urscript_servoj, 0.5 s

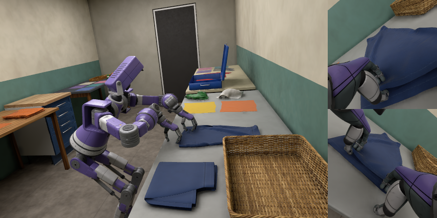R joints 116 43 -79 129 -129 94 -99, 490 -87 18, -4 0 -100, 100 0 -4, 44, tips 15 17 124, 21 77 125, 4 77 125, -12 78 122. L joints 110 34 -72 111 45 -90 69, 574 69 17, 0 0 -100, -100 0 0, 25, tips 16 -31 122, 21 -70 124, 4 -71 124, -13 -71 121. Torso joints 255. Base. Camera 769 -1378 608, -23 93 -28, 97 20 -12
servoj([2.0166, 0.7485, -1.3802, 2.2538, -2.2541, 1.6355, -1.7201]) # right
rq_move(137) # right
set_thumb([0.015, 0.017, 0.124]) # right
set_index([0.021, 0.077, 0.125]) # right
set_middle([0.004, 0.077, 0.125]) # right
set_ring([-0.012, 0.078, 0.122]) # right
servoj([1.9231, 0.5997, -1.2542, 1.9340, 0.7839, -1.5745, 1.2007]) # left
rq_move(189) # left
set_thumb([0.016, -0.031, 0.122]) # left
set_index([0.021, -0.070, 0.124]) # left
set_middle([0.004, -0.071, 0.124]) # left
set_ring([-0.013, -0.071, 0.121]) # left
set_torso([0.255])
set_base([0.000, 0.000, 0.0000])

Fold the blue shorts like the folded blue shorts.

servoj([2.0160, 0.7484, -1.3803, 2.2527, -2.2535, 1.6350, -1.7205]) # right
rq_move(136) # right
set_index([0.021, 0.077, 0.126]) # right
set_middle([0.004, 0.077, 0.126]) # right
set_ring([-0.012, 0.077, 0.122]) # right
servoj([1.9217, 0.5936, -1.2508, 1.9075, 0.7896, -1.5600, 1.1861]) # left
rq_move(229) # left
set_thumb([0.016, -0.038, 0.121]) # left
set_index([0.021, -0.061, 0.123]) # left
set_middle([0.004, -0.065, 0.124]) # left
set_ring([-0.013, -0.064, 0.121]) # left
